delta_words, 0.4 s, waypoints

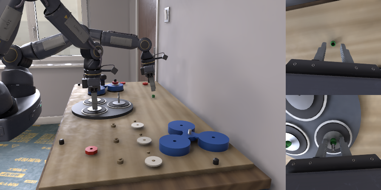R -199 304 933, 0 100 0, 24 0 -97, 32. L 55 290 1180, 20 98 -2, -7 0 -100, 37. Base. Camera 358, 0 27 96, 100 0 0

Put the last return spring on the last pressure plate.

R tipaway 0 L right 1 down 31 tipaway 0 B500500500
